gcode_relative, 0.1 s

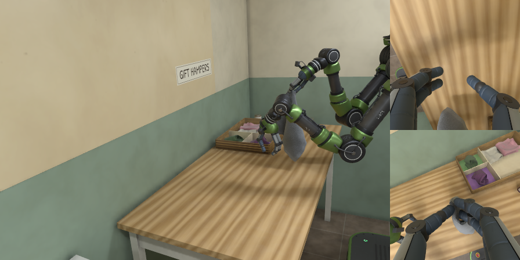R 546 72 1190, 65 -9 -76, -29 -95 -14, 0, tips 0 -8 144, 12 6 147, -12 9 146. L 595 329 959, 0 0 -100, 95 -32 0, 40, tips 0 29 145, 12 -28 146, -12 -28 146. Base. Camera 237 1667 1500, 46 -84 -29, -88 -46 -8

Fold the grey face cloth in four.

T1 G91 G1 X-1.0 Y-1.1 Z-2.0 A0.1 B0.3 C0.2 S0.0
T2 G91 G1 X0.0 Y-1.6 Z-0.1 A0.0 B0.0 C0.0 S40.1
